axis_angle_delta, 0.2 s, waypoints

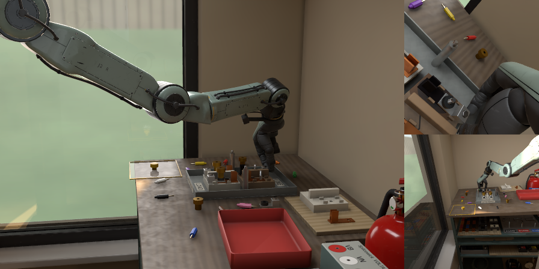R 766 270 51, 17 -17 -97, 3 99 -16, 7, tips 19 38 148, 21 75 149, 8 53 88, -13 48 79. Base. Camera 219 -1144 500, 22 95 -22, 97 -23 0

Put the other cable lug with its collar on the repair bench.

position: -0.7 0.2 -0.1; rotation: 0.43 -0.58 0.69 0.1; gripper: 1.2; thumb: 0.0 -0.4 0.1; index: 0.0 0.3 0.1; middle: 0.0 0.0 0.2; ring: 0.0 0.0 0.1
base: 0.0 0.0 0.0
